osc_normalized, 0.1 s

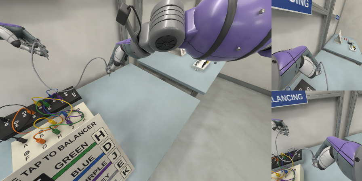R 441 95 324, -14 63 -77, 98 22 0, 2, tips 15 33 124, 16 56 125, 7 45 63, -10 43 56. L 499 358 362, 0 -64 -77, -100 0 1, 1, tips 16 -36 124, 17 -58 126, 7 -45 62, -10 -44 55. Base. Head 0 46. Camera 147 0 512, 70 0 -72, 0 -100 0

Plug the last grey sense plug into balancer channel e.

[-0.008, 0.062, -0.025, 0.000, 0.000, 0.042, 1.00, 0.000, 0.000, 0.000, 0.000, 0.000, 0.000, 0.000, 0.000, 0.000, 0.000, 0.000, 0.000, 0.011, 0.025, -0.044, 0.000, 0.000, -0.028, 1.00, 0.000, 0.000, 0.000, 0.000, 0.000, 0.000, 0.000, 0.000, 0.000, 0.000, 0.000, 0.000, 0.000, 0.000, 0.000, 0.000, 0.000]
